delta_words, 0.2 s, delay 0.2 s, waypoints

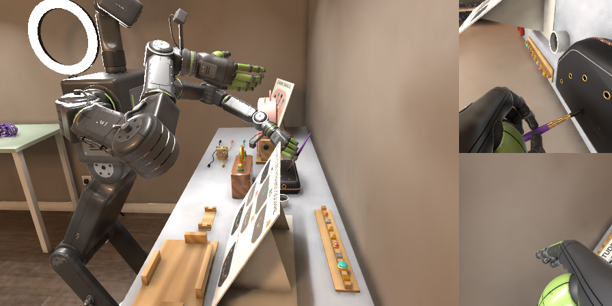R 34 68 855, 63 2 78, 71 38 -59, 96, tips 15 -12 123, 21 106 124, 4 106 125, -13 107 122, -28 104 102. L 247 459 1136, 81 57 -14, 15 3 99, 0, tips 17 -35 106, 19 -54 108, 7 -45 63, -10 -43 56, -22 -42 51. Base. Camera 577, -2 35 94, 100 5 0

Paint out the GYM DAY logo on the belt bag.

R right 0 tipaway 0 L left 2 down 1 near 2 open 1t502495499i502507495m500500501r499500500l500500500 B500500500
